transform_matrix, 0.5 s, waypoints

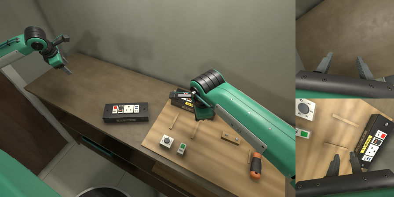R 591 -269 121, 24 2 -97, 83 51 22, 26. L 557 407 147, 33 10 -94, -55 -79 -28, 61. Base. Camera 195 -291 635, 56 34 -76, 48 -88 -4
right matrix: -0.503 0.830 0.241 0.591 0.858 0.514 0.024 -0.269 -0.104 0.219 -0.970 0.121; gripper: 0.026
left matrix: 0.770 -0.546 0.330 0.557 -0.604 -0.790 0.104 0.407 0.204 -0.279 -0.938 0.147; gripper: 0.061
base: 0.000 0.000 0.000

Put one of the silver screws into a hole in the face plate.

right matrix: -0.525 0.851 0.025 0.613 0.851 0.525 -0.002 -0.397 -0.015 0.020 -1.000 0.084
left matrix: 0.770 -0.546 0.330 0.557 -0.604 -0.790 0.103 0.407 0.204 -0.279 -0.938 0.147
